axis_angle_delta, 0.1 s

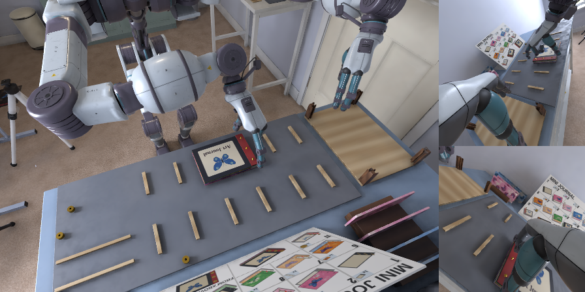R 731 161 856, 0 -5 -100, 100 6 0, 90, tips 16 -9 153, 30 52 80, 6 152 151. L 733 490 941, -1 0 -100, -72 69 0, 119, tips 22 14 152, 30 -130 154, 6 -130 154. Base. Camera 1129 -100 1449, -56 23 -80, 41 91 -3

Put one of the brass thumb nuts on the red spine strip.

right position: 0.0 0.0 1.5; rotation: -0.44 0.87 0.23 0.1; gripper: 9.0; thumb: 0.0 0.0 0.0; index: 0.0 0.0 0.1; middle: 0.0 0.0 0.0
